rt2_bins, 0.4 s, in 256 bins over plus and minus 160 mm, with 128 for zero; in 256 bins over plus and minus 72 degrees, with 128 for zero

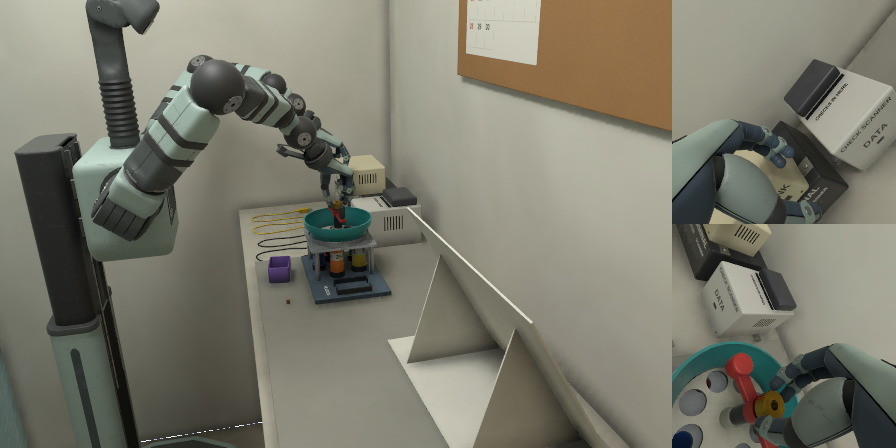R 501 -25 194, 0 0 -100, 90 44 0, 23, tips 11 20 104, 20 57 105, 4 55 104, -8 36 47. L 540 260 196, 1 0 -100, -100 1 -1, 45, tips 12 -10 105, 20 -68 105, 6 -68 105, -9 -34 55. Base. Camera 288 -1310 620, 15 93 -35, 98 -18 -5

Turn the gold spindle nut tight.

0 128 129 127 128 128 208 170 128 127 128 128 129 128 128 130 128 128 128 128 128 128 128 128 128 128 112 128 128 128 128 128 128 128 128 128 128 128 128 128 128 128
